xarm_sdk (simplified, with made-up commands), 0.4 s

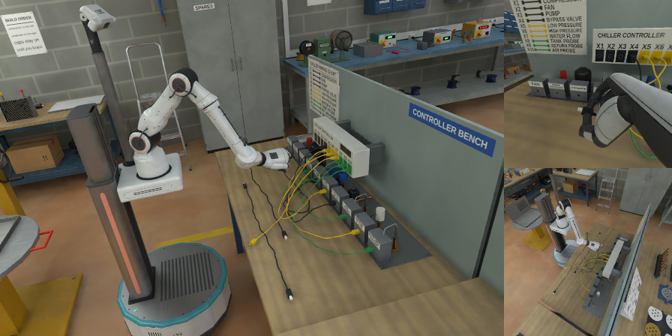R 680 -57 82, 24 59 -77, 97 -11 22, 2, tips 25 50 154, 26 83 156, 9 64 88, -15 61 79, -31 59 72. Base. Camera 284 -1569 912, 14 87 -47, 97 -22 -11
arm.set_servo_cartesian([679.6, -57.1, 81.8, 163.8, -36.5, 93.4])
arm.set_gripper_position(11)
arm.move_thumb(24.8, 50.3, 153.9)
arm.move_index(25.6, 82.9, 156.3)
arm.move_middle(9.0, 63.8, 88.5)
arm.move_ring(-14.8, 61.1, 79.0)
arm.move_little(-31.3, 59.5, 71.9)
base.move(0.0, 0.0, 0.0)

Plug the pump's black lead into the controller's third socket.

arm.set_servo_cartesian([681.8, -61.7, 119.0, 154.4, -37.4, 84.6])
arm.set_gripper_position(0)
arm.move_thumb(27.9, 69.2, 144.9)
arm.move_index(29.1, 64.0, 145.6)
arm.move_middle(8.9, 63.7, 88.6)
arm.move_ring(-15.0, 61.6, 77.7)
arm.move_little(-30.5, 59.3, 72.1)
base.move(0.1, 0.1, 0.0)
